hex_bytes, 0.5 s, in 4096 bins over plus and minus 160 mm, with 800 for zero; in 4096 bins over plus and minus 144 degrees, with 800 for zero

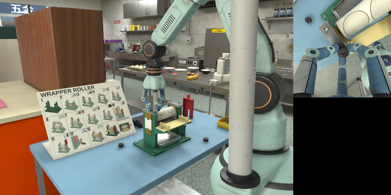R 31 304 895, 0 100 -1, 91 0 -42, 19, tips 0 -16 146, 16 10 147, -15 9 147. Base. Camera 501, 0 27 96, 100 0 0

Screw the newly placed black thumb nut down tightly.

800800800800800800C4580075E81C88E84481875984F81E800800800
